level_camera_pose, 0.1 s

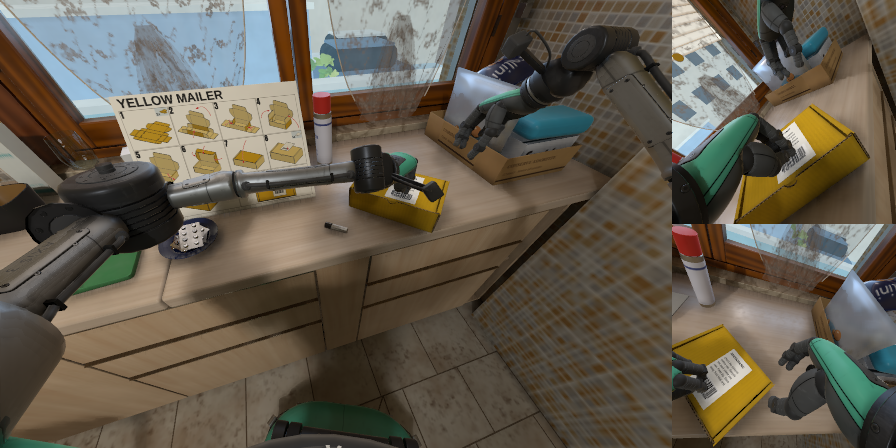R 297 248 484, -30 95 -7, 5 9 99, 50, tips 15 14 124, 24 79 126, 6 79 126, -10 40 66, -21 40 59. L 158 336 443, 22 92 32, -53 38 -76, 0, tips 16 -51 121, 24 -50 125, 5 -46 122, -10 -43 57, -22 -42 52. Base. Head 6 40. Camera 420, -1 72 70, 100 1 0
R574562371470595493505509599050t500500500i500500500m500500500r500500500l500500500 L540584361522592532447538424000t500500500i500500500m500500500r500500500l500500500 B500500500 E500500

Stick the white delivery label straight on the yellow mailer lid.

Rt500501500i500499500r500500499l500500499 L539587359522592531447538424001t505472481i493519490m499514491r500500499l500500499
